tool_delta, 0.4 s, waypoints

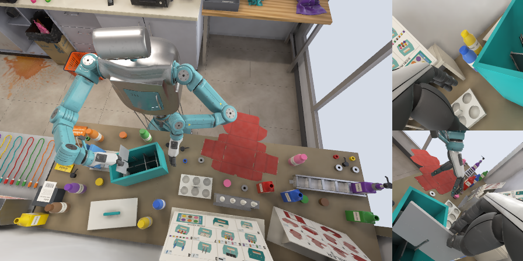R -386 862 189, 5 100 0, 100 -5 -6, 0, tips 14 42 124, 22 54 126, 4 55 125. L -126 970 258, 0 100 0, 12 0 99, 96, tips 15 12 123, 21 -106 124, 4 -106 125. Base. Camera 1205, -1 93 38, 100 1 0

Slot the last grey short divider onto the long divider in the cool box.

R499504508499499500500t505532483i497474486m502488493 L501500500
